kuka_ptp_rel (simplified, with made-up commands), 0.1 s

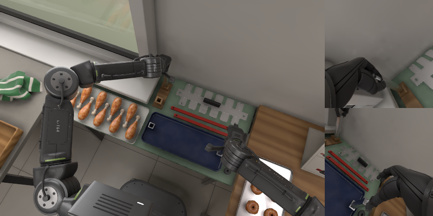R joints 118 61 -121 135 57 -67 81, 455 -201 953, 0 -1 -100, 100 0 0, 63, tips 13 0 106, 19 75 106, 5 75 105, -9 34 55, -18 32 50. L joints 105 29 -118 85 69 -52 68, 644 126 929, 0 0 -100, -100 0 0, 4, tips 13 -28 104, 13 -52 105, 5 -38 53, -9 -35 47, -18 -35 43. Torso joints 671. Base. Camera 172 -74 1839, 32 15 -93, 39 -92 -2

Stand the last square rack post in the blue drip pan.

R: PTP_REL {A1 -1.41, A2 -2.68, A3 0.66, A4 -3.17, A5 0.16, A6 0.88, A7 0.04}
R: GRIP(51.6)
R: SET_thumb({thumb_x 0.0, thumb_y 1.0, thumb_z 0.8})
R: SET_index({index_x -0.2, index_y -6.2, index_z 0.2})
R: SET_middle({middle_x 0.0, middle_y -3.0, middle_z 0.0})
L: PTP_REL {A1 1.82, A2 1.76, A3 0.42, A4 4.44, A5 -0.52, A6 -1.96, A7 2.00}
L: GRIP(0.0)
